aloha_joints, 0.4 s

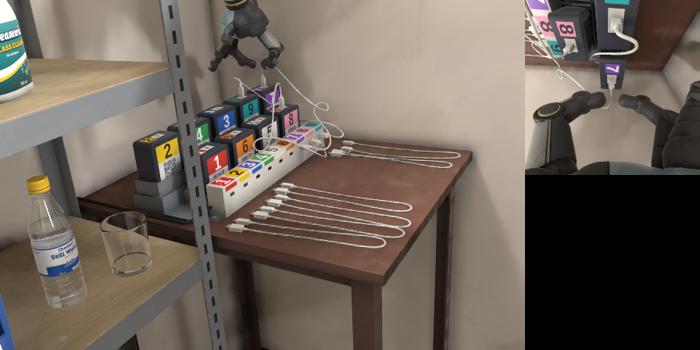R joints 24 73 1 60 -33 44 5, 836 -455 208, -3 -38 -92, 99 -11 1, 19, tips 0 -23 158, 30 125 157, 0 20 160, -30 125 156. Torso joints 821. Base. Camera 191 822 484, 43 -82 -37, -90 -43 -9
[0.427, 1.276, 0.017, 1.041, -0.571, 0.770, 0.095, 0.13, 0.000, -0.023, 0.158, 0.030, 0.125, 0.157, 0.000, 0.020, 0.160, -0.030, 0.125, 0.156, 0.821, 0.000, 0.000, 0.000]

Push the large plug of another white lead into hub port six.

[0.426, 1.109, 0.011, 1.216, -0.539, 0.737, 0.264, 0.13, 0.000, -0.022, 0.158, 0.030, 0.125, 0.156, 0.000, 0.019, 0.160, -0.030, 0.125, 0.157, 0.819, 0.000, 0.000, 0.000]
